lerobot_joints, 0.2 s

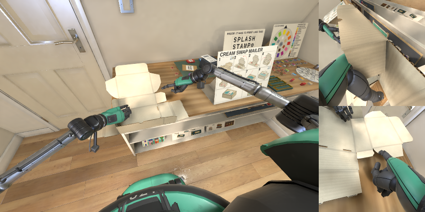R joints 55 59 -57 87 96 -53 -42, 541 -252 855, 2 5 -100, 57 82 6, 0, tips 28 84 87, 27 144 96, 6 28 83, -8 24 83, -17 28 87. L joints 29 52 -53 115 33 -29 -51, 500 102 823, 79 4 -61, 1 100 8, 80, tips 15 1 124, 21 -94 125, 4 -95 126, -12 -95 122, -28 -95 107. Torso joints 261. Base. Head -14 45. Camera 122 -20 1309, 61 -17 -77, -24 -97 3
{"right_j1.pos": 54.8, "right_j2.pos": 58.9, "right_j3.pos": -56.8, "right_j4.pos": 87.3, "right_j5.pos": 96.4, "right_j6.pos": -53.3, "right_j7.pos": -41.9, "right_grip.pos": 0, "right_thumb_x.pos": 27.8, "right_thumb_y.pos": 83.8, "right_thumb_z.pos": 87.2, "right_index_x.pos": 27.1, "right_index_y.pos": 143.5, "right_index_z.pos": 96.4, "right_middle_x.pos": 5.6, "right_middle_y.pos": 27.8, "right_middle_z.pos": 82.8, "right_ring_x.pos": -7.9, "right_ring_y.pos": 23.9, "right_ring_z.pos": 83.5, "right_little_x.pos": -17.3, "right_little_y.pos": 28.1, "right_little_z.pos": 87.0, "left_j1.pos": 28.8, "left_j2.pos": 51.7, "left_j3.pos": -52.5, "left_j4.pos": 114.8, "left_j5.pos": 32.9, "left_j6.pos": -29.4, "left_j7.pos": -50.7, "left_grip.pos": 84, "left_thumb_x.pos": 15.1, "left_thumb_y.pos": 0.7, "left_thumb_z.pos": 123.7, "left_index_x.pos": 21.0, "left_index_y.pos": -94.4, "left_index_z.pos": 125.2, "left_middle_x.pos": 3.6, "left_middle_y.pos": -94.5, "left_middle_z.pos": 125.6, "left_ring_x.pos": -12.2, "left_ring_y.pos": -94.7, "left_ring_z.pos": 121.7, "left_little_x.pos": -27.6, "left_little_y.pos": -95.4, "left_little_z.pos": 106.9, "t1.pos": 260.6, "forward.pos": 0.0, "left.pos": 0.0, "turn_left.pos": 0.0, "pan.pos": -14.1, "tilt.pos": 44.9}

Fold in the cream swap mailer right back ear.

{"right_j1.pos": 55.5, "right_j2.pos": 49.4, "right_j3.pos": -55.9, "right_j4.pos": 69.4, "right_j5.pos": 99.7, "right_j6.pos": -55.8, "right_j7.pos": -56.7, "right_grip.pos": 0, "right_thumb_x.pos": 27.7, "right_thumb_y.pos": 83.9, "right_thumb_z.pos": 87.2, "right_index_x.pos": 27.1, "right_index_y.pos": 143.6, "right_index_z.pos": 96.3, "right_middle_x.pos": 5.5, "right_middle_y.pos": 28.9, "right_middle_z.pos": 78.8, "right_ring_x.pos": -7.9, "right_ring_y.pos": 23.4, "right_ring_z.pos": 79.1, "right_little_x.pos": -13.2, "right_little_y.pos": 28.2, "right_little_z.pos": 84.4, "left_j1.pos": 28.8, "left_j2.pos": 51.0, "left_j3.pos": -53.1, "left_j4.pos": 113.7, "left_j5.pos": 31.9, "left_j6.pos": -30.4, "left_j7.pos": -51.1, "left_grip.pos": 86, "left_thumb_x.pos": 15.0, "left_thumb_y.pos": 0.8, "left_thumb_z.pos": 123.6, "left_index_x.pos": 28.1, "left_index_y.pos": -99.3, "left_index_z.pos": 124.6, "left_middle_x.pos": 3.7, "left_middle_y.pos": -94.1, "left_middle_z.pos": 125.8, "left_ring_x.pos": -12.1, "left_ring_y.pos": -94.9, "left_ring_z.pos": 121.6, "left_little_x.pos": -27.6, "left_little_y.pos": -94.9, "left_little_z.pos": 107.3, "t1.pos": 260.1, "forward.pos": 0.0, "left.pos": -0.1, "turn_left.pos": 0.0, "pan.pos": -14.2, "tilt.pos": 44.9}
